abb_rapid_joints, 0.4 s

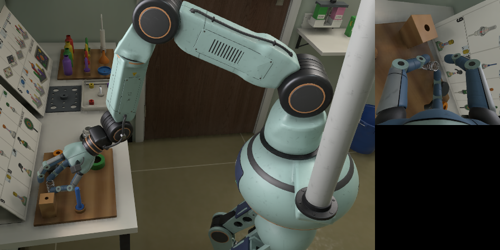R joints -6 58 104 142 44 -113, 592 178 60, 62 51 -59, 78 -48 41, 35, tips 0 -26 147, 21 12 146, -22 13 147. Torso joints 292. Base. Camera 142 754 835, 10 -77 -63, -97 -21 10
MoveAbsJ [-6.1,58.4,103.9,141.6,44.3,-112.8], vmax, fine, tool0;
g_MoveTo 34.6;
Set_thumb [0.0,-25.8,146.7];
Set_index [21.4,12.1,146.2];
Set_middle [-22.2,12.5,146.9];
Set_torso [291.6];
Set_base [0.0,0.0,0.0];

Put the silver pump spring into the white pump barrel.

MoveAbsJ [-6.0,58.4,104.0,141.6,44.3,-112.9], vmax, fine, tool0;
g_MoveTo 19.3;
Set_thumb [0.0,-16.9,146.7];
Set_index [14.3,8.4,146.9];
Set_middle [-14.3,8.0,146.8];
